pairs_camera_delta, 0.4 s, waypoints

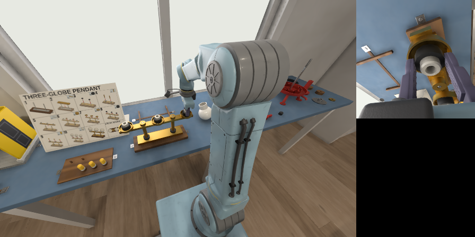R 40 -53 631, 0 72 69, 16 68 -71, 38. Base. Camera 1429, 0 -72 -69

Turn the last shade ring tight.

position x=+14 y=+3 z=-3 rotation rx=+0.0 ry=+35.9 rz=+34.1 grip=-20 | base forward=+0 left=+0 turn_left=+0.0
